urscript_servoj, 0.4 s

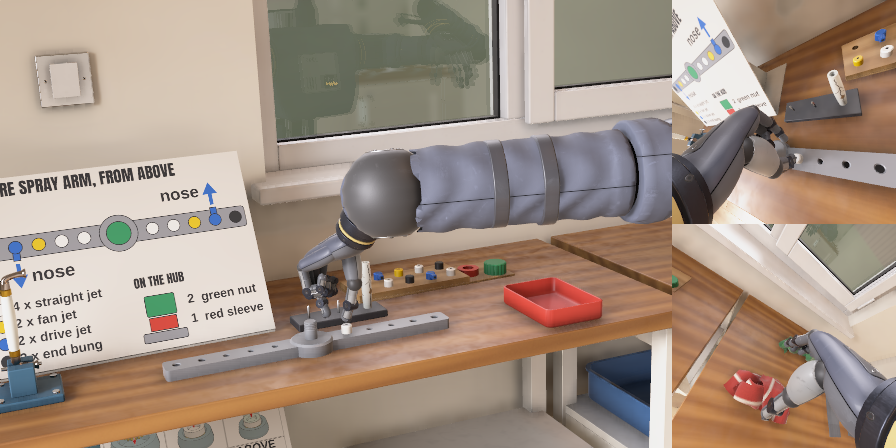R joints 88 40 -63 108 -118 98 -121, 559 -155 1052, 0 0 -100, 100 0 0, 96, tips 15 -12 123, 21 106 124, 4 106 125, -13 107 122, -28 104 102. L joints 80 85 -92 100 52 -61 69, 502 552 848, 0 0 -100, -75 -66 0, 11, tips 15 -29 124, 15 -66 125, 7 -43 69, -10 -41 62, -22 -40 56. Torso joints 615. Base. Camera -806 761 1314, 96 -16 -24, -18 -98 -6
servoj([1.5296, 0.6995, -1.0958, 1.8819, -2.0587, 1.7107, -2.1197]) # right
rq_move(0) # right
set_thumb([0.015, -0.012, 0.123]) # right
set_index([0.021, 0.106, 0.124]) # right
set_middle([0.004, 0.106, 0.125]) # right
set_ring([-0.013, 0.107, 0.122]) # right
set_little([-0.028, 0.104, 0.102]) # right
servoj([1.4034, 1.4900, -1.6115, 1.7430, 0.9118, -1.0611, 1.1968]) # left
rq_move(225) # left
set_thumb([0.015, -0.029, 0.124]) # left
set_index([0.015, -0.066, 0.125]) # left
set_middle([0.007, -0.043, 0.069]) # left
set_ring([-0.010, -0.041, 0.062]) # left
set_little([-0.022, -0.040, 0.056]) # left
set_torso([0.615])
set_base([0.000, 0.000, 0.0000])

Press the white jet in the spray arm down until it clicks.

servoj([1.5298, 0.6970, -1.0970, 1.8789, -2.0596, 1.7107, -2.1202]) # right
servoj([1.3826, 1.4773, -1.6202, 1.7103, 0.9046, -1.0265, 1.1995]) # left
rq_move(226) # left
set_middle([0.007, -0.043, 0.071]) # left
set_ring([-0.010, -0.041, 0.064]) # left
set_little([-0.021, -0.040, 0.058]) # left
set_base([0.000, 0.000, -0.0005])
